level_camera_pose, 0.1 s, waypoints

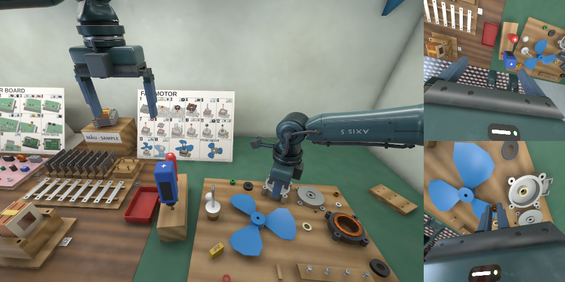R 187 402 354, 1 100 0, 46 0 89, 12. L -183 149 350, 0 100 0, 100 0 -5, 110. Base. Camera 495, 0 54 84, 100 0 0
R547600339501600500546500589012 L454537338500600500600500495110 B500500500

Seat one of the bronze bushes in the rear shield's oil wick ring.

R552600350502600501547498588007 B499500500
